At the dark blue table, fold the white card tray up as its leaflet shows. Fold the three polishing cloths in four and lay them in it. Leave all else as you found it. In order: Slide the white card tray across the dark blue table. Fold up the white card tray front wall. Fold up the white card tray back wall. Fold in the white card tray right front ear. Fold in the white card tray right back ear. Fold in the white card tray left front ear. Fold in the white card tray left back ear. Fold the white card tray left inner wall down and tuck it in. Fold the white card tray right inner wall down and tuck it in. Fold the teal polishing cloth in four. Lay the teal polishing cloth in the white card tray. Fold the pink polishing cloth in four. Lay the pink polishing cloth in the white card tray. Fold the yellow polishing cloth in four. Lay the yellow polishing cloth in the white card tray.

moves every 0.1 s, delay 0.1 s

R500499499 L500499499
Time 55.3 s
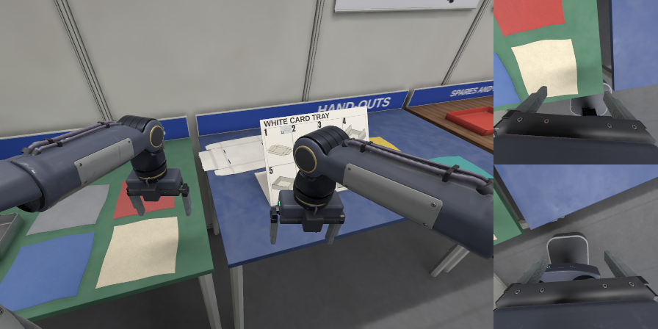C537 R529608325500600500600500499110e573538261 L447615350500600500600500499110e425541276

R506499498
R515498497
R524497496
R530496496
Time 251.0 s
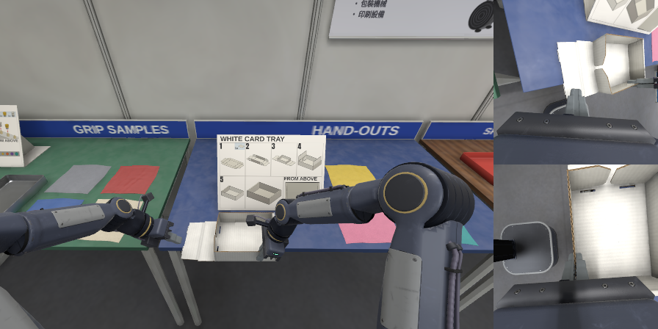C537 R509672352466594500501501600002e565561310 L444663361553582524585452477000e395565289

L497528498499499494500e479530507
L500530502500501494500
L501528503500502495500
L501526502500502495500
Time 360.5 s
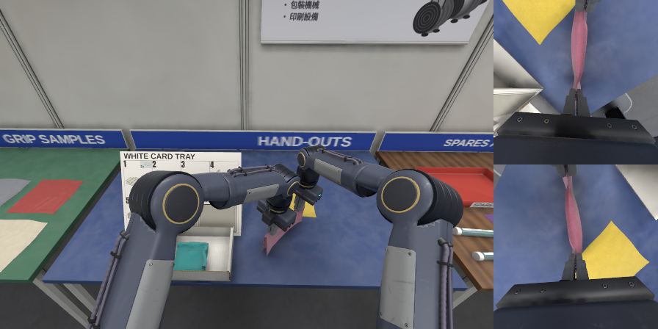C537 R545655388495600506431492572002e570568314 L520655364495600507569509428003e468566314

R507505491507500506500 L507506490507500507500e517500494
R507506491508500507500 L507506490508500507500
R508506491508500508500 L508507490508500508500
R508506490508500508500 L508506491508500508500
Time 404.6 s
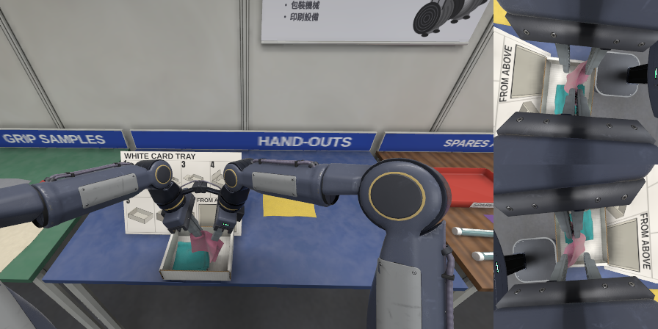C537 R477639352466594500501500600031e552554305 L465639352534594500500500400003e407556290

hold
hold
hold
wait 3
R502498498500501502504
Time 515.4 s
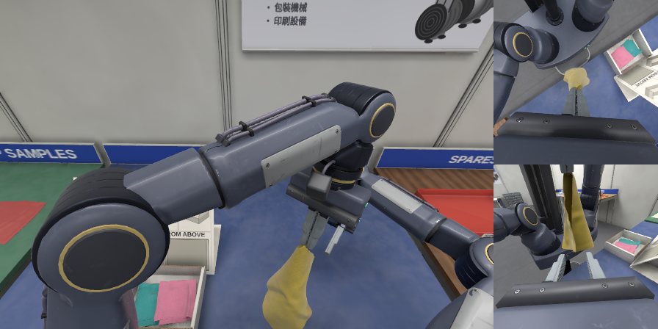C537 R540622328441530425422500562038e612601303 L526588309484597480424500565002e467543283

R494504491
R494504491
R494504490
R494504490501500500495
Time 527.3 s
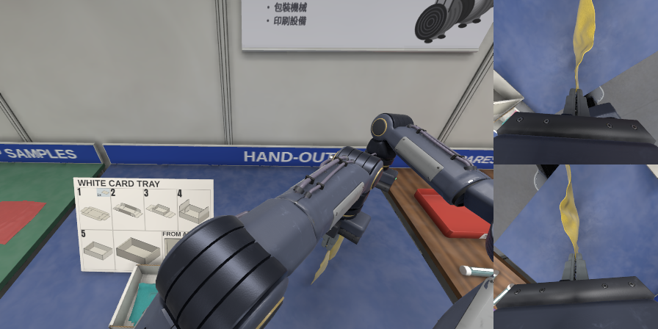C537 R578624364486598484426500567002e601572297 L547623330500600500573500432002e493551275

R494509504 L493509504
R493509505 L492509504
R491508506 L491509505
R490507507 L491508507
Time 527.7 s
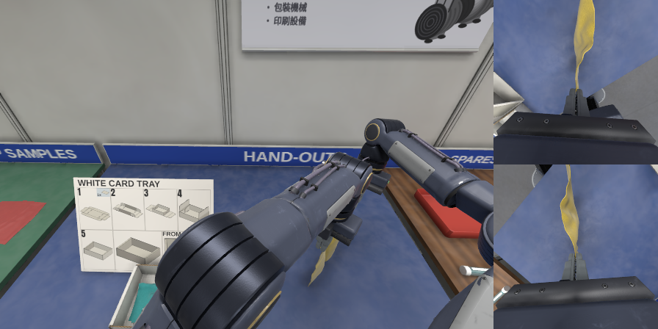C537 R576628366486598484426500568002e601574299 L545627332499600500573500432002e492551276

R490508507501501499500 L490507507
R491508507 L490508507
R490508507 L489508508
R489508508 L489508508
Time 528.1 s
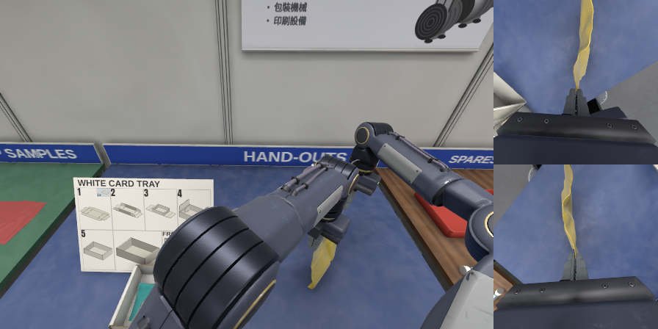C537 R573632370486598485427500568002e599576302 L541631336500600500573500432002e491551278

R489508508 L490509508
R489508508 L489509507
R490509508500500500500 L489508507
R489508508 L489508508
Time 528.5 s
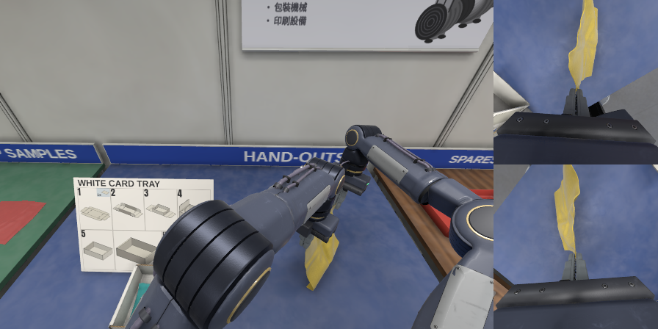C537 R568636374486598485427500568002e597579307 L537635340500600500573500432002e490552281

R489508508 L489508508
R489508508 L489508508
R489508507 L489508508
R490508507e494511511 L489509508
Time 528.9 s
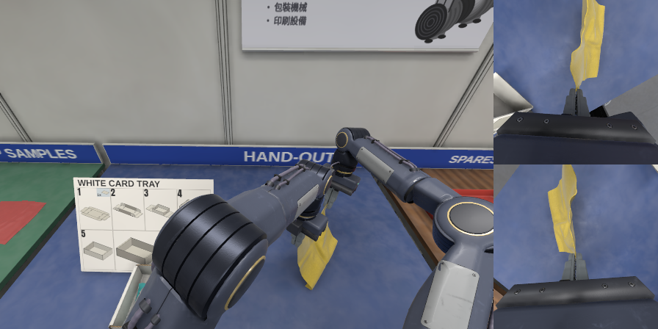C537 R564640378486598485427500568002e594582311 L533639343500600500573500432002e489553284

R490508508 L490508508
R490508508 L490508508
R490507507 L490507507
R489506507 L490507507e501503505
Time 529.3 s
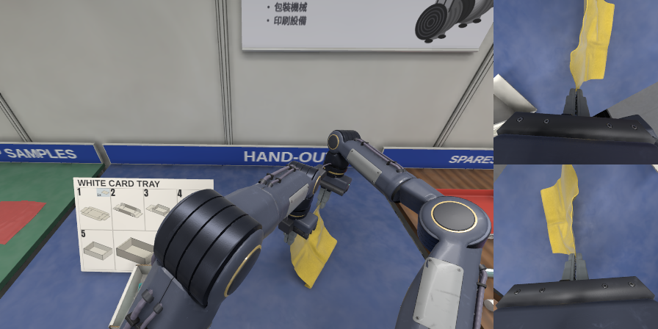C537 R560644381486598485427500568002e591586315 L529642347500600500573500432002e488554287

R490506507 L490506507e501504505
R490506507 L490506507
R491505507 L490505506
R491504506 L491505506
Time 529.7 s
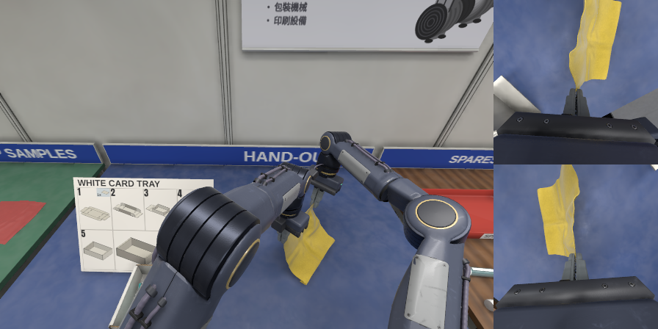C537 R556647385486598485427500568002e587588319 L525645351500600500573500432002e488555289

R491504506 L491505506
R492505506 L492505506
R492504505 L493504505
R493503504 L493503504
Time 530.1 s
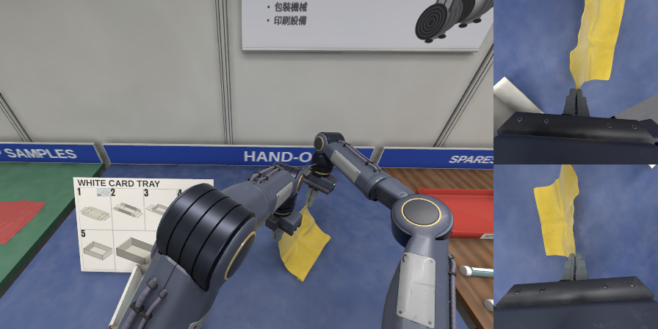C537 R553649388486598485427500568002e583591322 L521648354500600500573500432002e487556291

R493503504 L493503504
R494503504 L493503504
R495502503 L495502504
R497501501 L497501502
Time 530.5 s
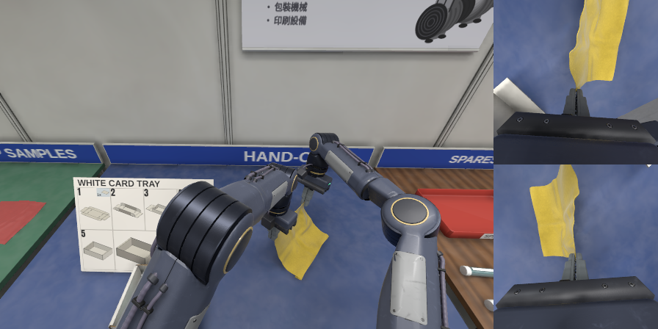C537 R550651390486598485427500568002e580593324 L519650356500600500573500432002e487556293

hold
hold
hold
hold
R498498499 L499498498500499499500
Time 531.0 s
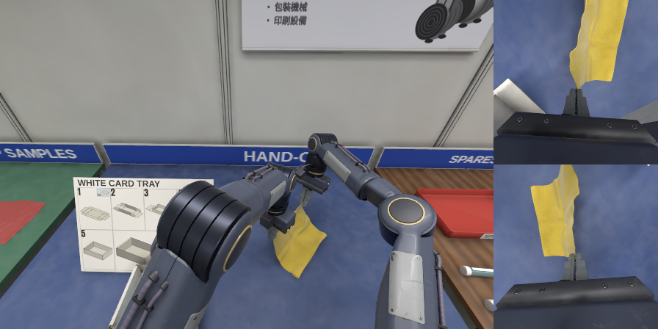C537 R550652391486598485427500568002e580593324 L518650357500600500573500432002e486557294

R498496498 L499497498
R499495498500499500500 L500496498
R500495498 L500495498
R500495497 L501494498
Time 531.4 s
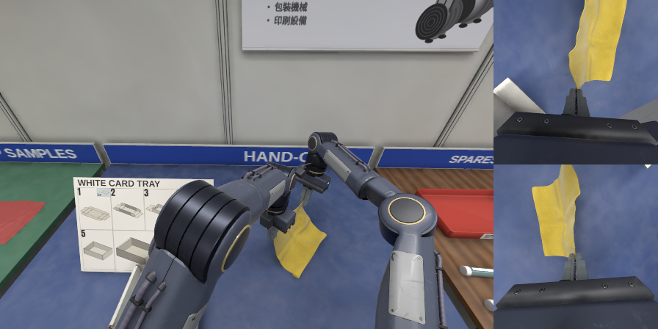C537 R550650391486598485426500567002e579593324 L519649356500600500574500433002e486556293

R501493497 L501494497
R502492497 L501493496
R502492497 L501492496
R502491496 L502491497
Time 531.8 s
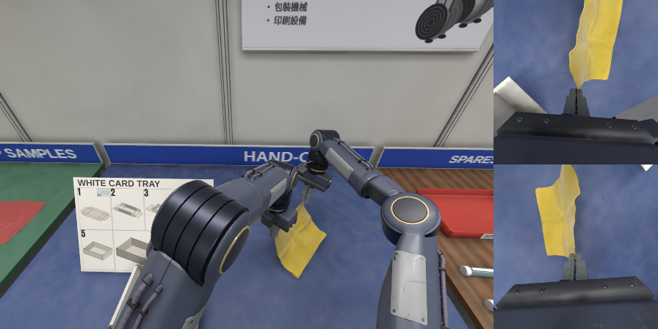C537 R551648390486598485426500567002e580591323 L519647356500600500574500433002e486555292

R502490496 L503490497
R502489496 L502489496
R503489495 L502489496
R503488495 L502489496
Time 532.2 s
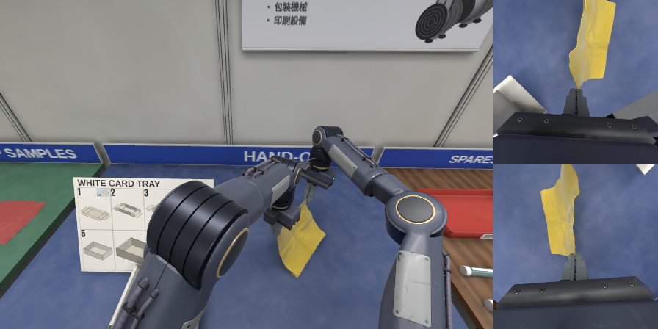C537 R552644389486598485426500567002e581589322 L521643354500600500574500433002e485554291

R503488495 L503488496
R502488496 L503488496
R502487496 L502487496
R501487497 L501487496
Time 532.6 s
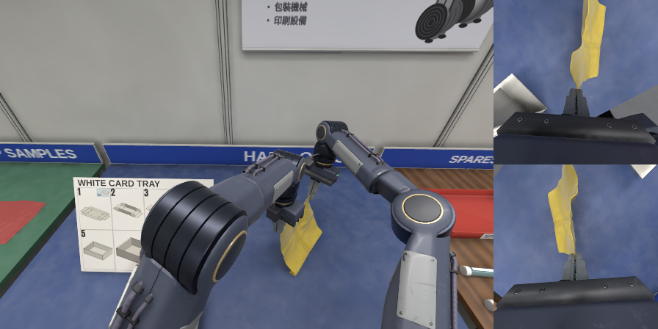C537 R553639387486598485426500567002e582586320 L522638353500600500574500433002e485553289

R501487497 L500487498
R500487498 L500488499
R499487499 L499488499
R499487499 L499487499
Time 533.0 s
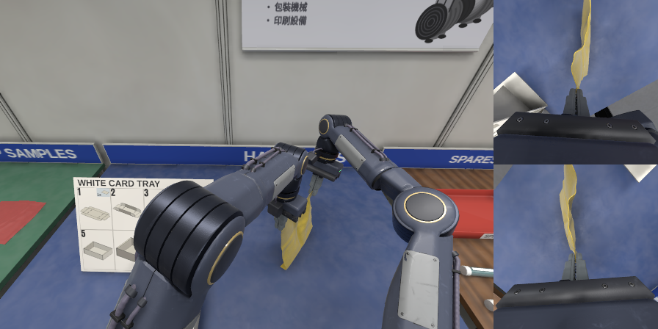C537 R554634387486598485426500567002e581584320 L523633353500600500574500433002e484551288

R499488499 L499488498
R499488499 L499488499
R499489498 L499489499
R499490499 L499490499
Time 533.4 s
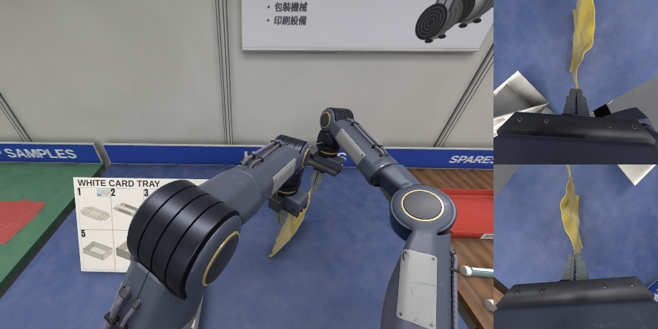C537 R554629387486598485426500567002e579583320 L523627353500600500574500433002e483551287

R499491499 L499491499e502500498
R499491499 L499491499
R499492498 L499493499
R499494498 L499494499
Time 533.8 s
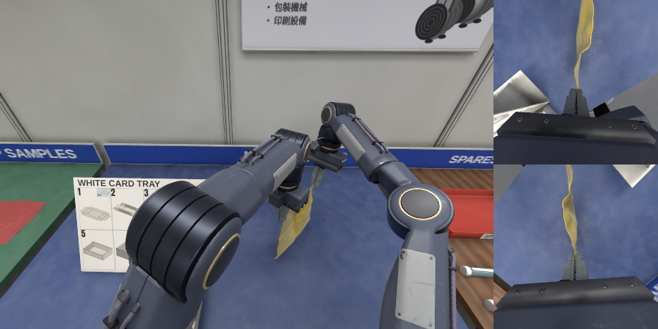C537 R554625387486598485426500567002e578582320 L523624353500600500574500433002e483550286

R499495499 L499495499
R499496499 L499496499
R498497499 L499497499
hold
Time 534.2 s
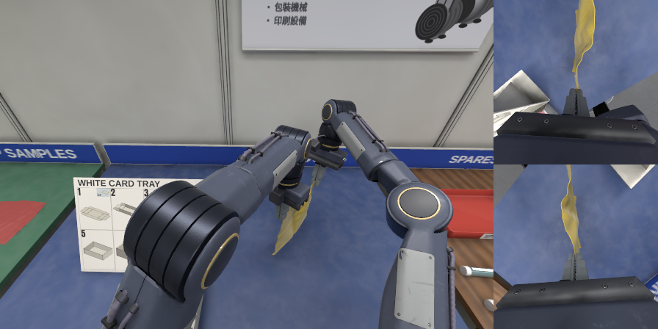C537 R554624387486598485426500567002e577581320 L523622353500600500574500433002e483550286

hold
hold
hold
hold
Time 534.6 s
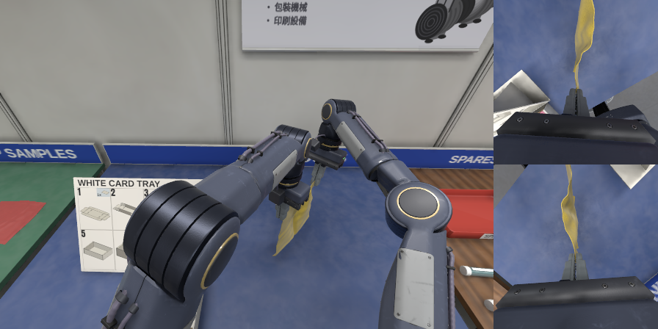C537 R554623387486598485426500567002e577581320 L523622353500600500574500433002e483550286

hold
hold
hold
hold
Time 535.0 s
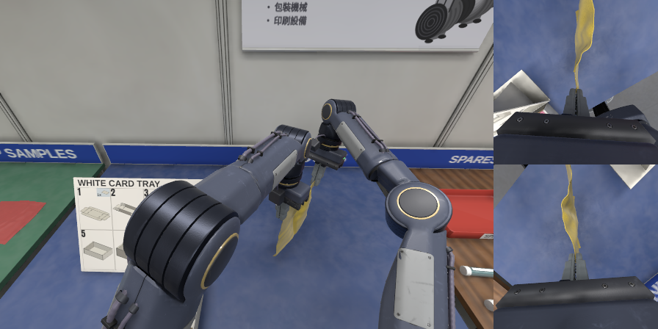C537 R554623387486598485426500567002e577581320 L523622353500600500574500433002e483550286

hold
hold
hold
hold
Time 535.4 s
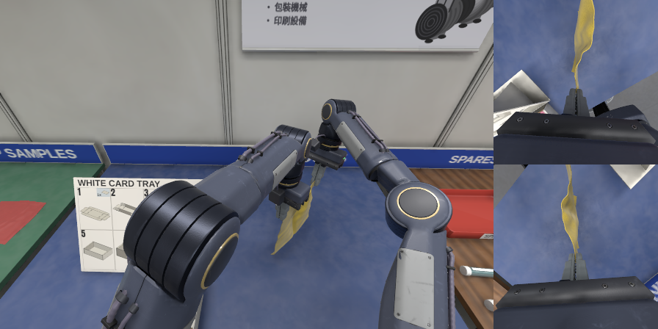C537 R554623387486598485426500567002e577581320 L523622353500600500574500433002e483550286

hold
hold
hold
hold
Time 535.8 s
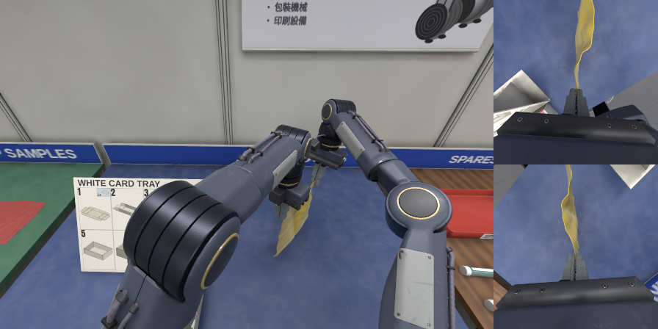C537 R554623387486598485426500567002e577581320 L523622353500600500574500433002e483550286

hold
hold
hold
hold
hold
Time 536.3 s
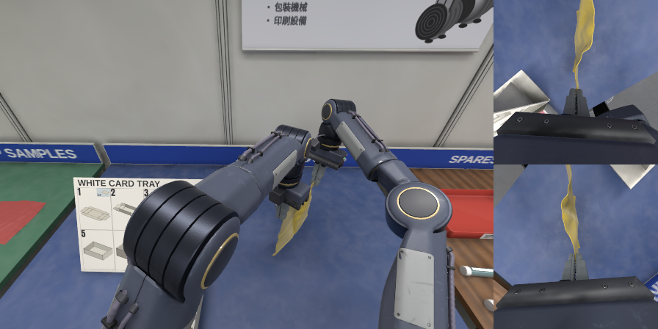C537 R554623387486598485426500567002e577581320 L523622353500600500574500433002e483550286

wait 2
R501501497500501500500 L501501497
R503503496 L502503496
R503503495 L503504495
R503504495e509505499 L503504496
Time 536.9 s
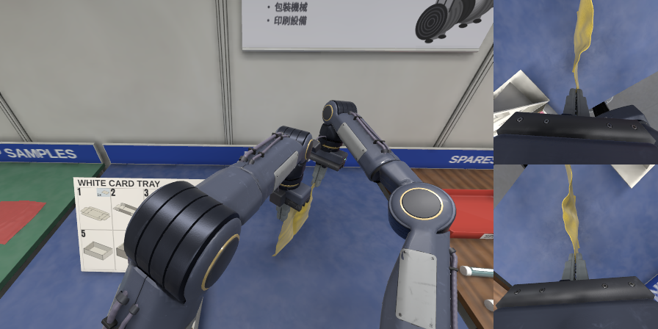C537 R555624386486598485426500568002e578581319 L523623352500600500574500433002e483550286

R503504495e509505499 L503505496
R503505495e507503498 L503505495
R503505495500500501500e506500497 L503505495
R504505494e507500497 L503505495
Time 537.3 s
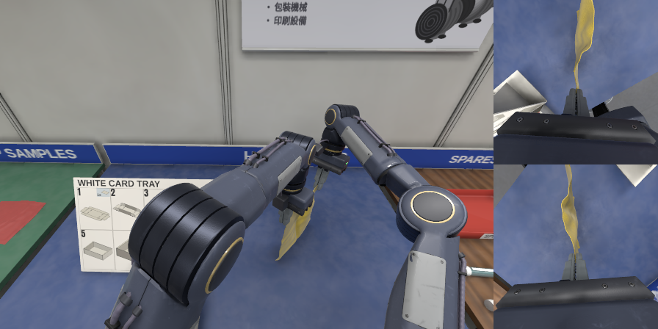C537 R556626385486598485427500568002e582582318 L525625351500600500574500433002e484550285

R505505494 L504505494
R505505494 L505505493
R505504493 L506504493
R506503492 L506504493
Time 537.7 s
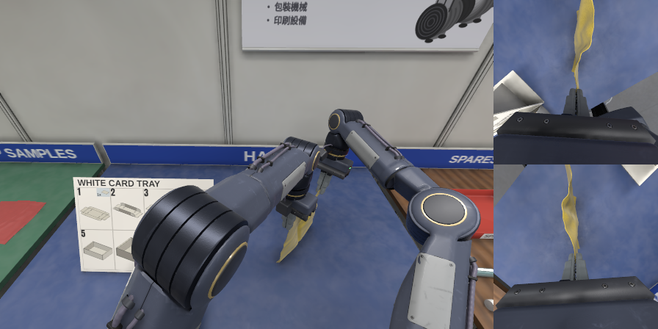C537 R559629383485598485426499568002e586581316 L527628348500600500574500433002e485550284

R507503491 L507503492
R507503491 L507503491500501500500
R507503492 L507504491
R507503492 L507504491
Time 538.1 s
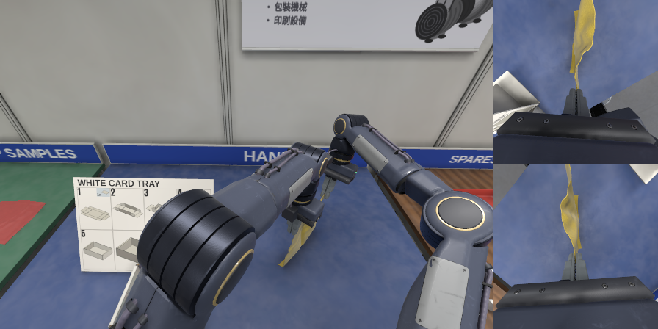C537 R562631379485598485427499568002e590580313 L531629346500600500574500432002e487551283

R508503491 L508503491
R508503490 L508503491
R508503490 L508504491
R508503491 L508504491
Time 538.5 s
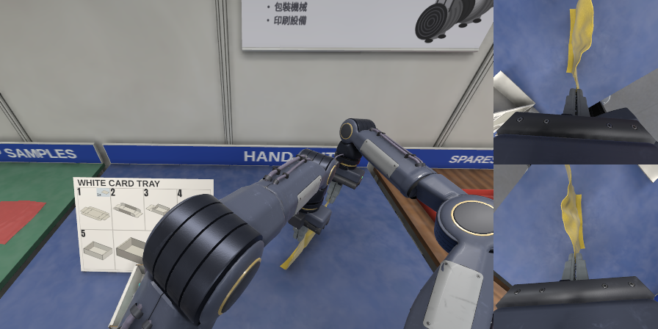C537 R565633376485598485426499568002e594579309 L534631342500600500573500432002e488551282

R509505491 L508504490
R508505490 L508505490
R508505491 L508506491
R508506491 L508506491
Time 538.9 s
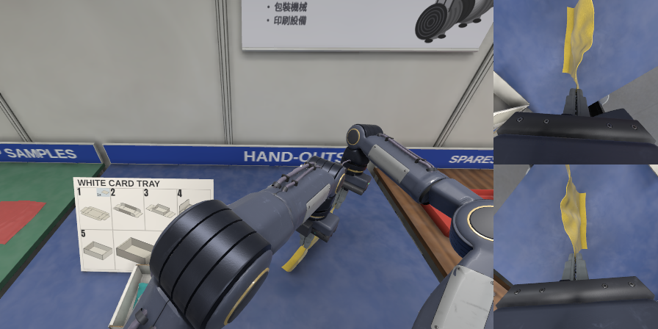C537 R569635372485598485427499568002e598578305 L538633338500600500573500432002e490551280

R508507491 L508506491
R507506491 L508506491
R507506491 L508507491
R508506491 L508507491
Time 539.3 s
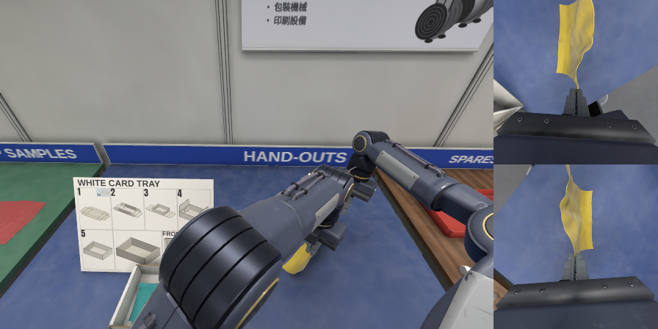C537 R573638369485598485426499568002e601578302 L542637335500600500573500432002e493552279

R508505492e508503494 L507506492
R508506491e508503494 L507506492
R507506491e507502494 L507506492
R507506492 L507506492
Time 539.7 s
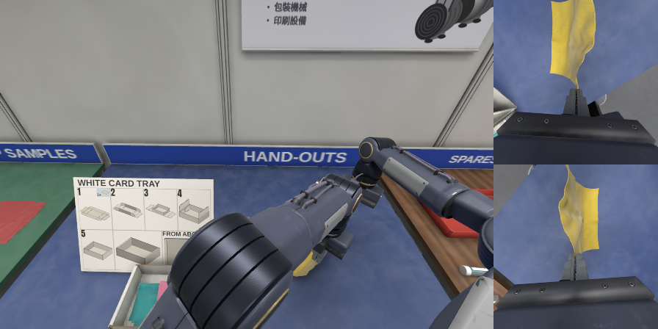C537 R577641366485598485426499568002e604578299 L546640332500600500573500432002e495554278

R507506492 L507506491
R507506492 L507506492
R507505492 L507506492
R506505492 L506505492
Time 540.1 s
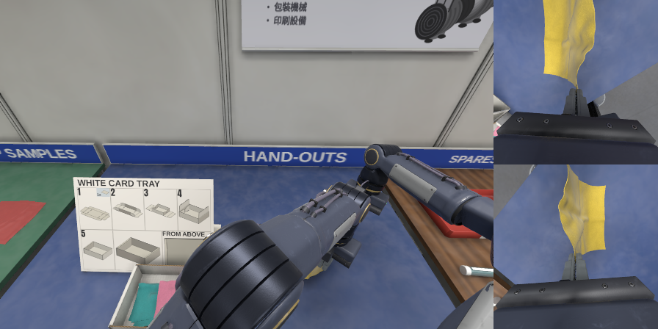C537 R580644363485598485427499568002e607578296 L549643329500600500573500432002e497555276

R506505493 L506505493
R506505493 L506505493
R506505493 L506505493
R505504493 L505505493
